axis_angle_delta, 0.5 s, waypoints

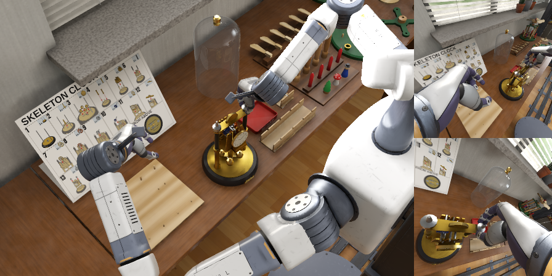R 480 -45 256, 2 0 -100, 89 -46 2, 17, tips 16 31 124, 24 63 125, 9 64 125, -10 43 56, -22 42 51. L 505 295 364, -24 -52 -82, -91 42 0, 21, tips 16 -22 124, 15 -72 126, 6 -43 74, -10 -40 66, -21 -39 59. Base. Camera -87 645 1322, 43 -40 -81, -70 -71 -2

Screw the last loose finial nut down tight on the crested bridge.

right gripper: 0.0; thumb: 1.1 3.1 -1.4; index: -0.3 -1.8 -0.7; middle: -0.3 -1.5 -0.6; ring: 0.0 -0.1 0.0; little: 0.0 0.0 0.0
left position: 0.0 0.0 0.0; thumb: 0.0 0.0 0.0; index: 0.0 0.0 0.0; middle: 0.0 0.0 0.0; ring: 0.0 0.0 0.0; little: 0.0 0.0 0.0
base: 0.0 0.0 0.0
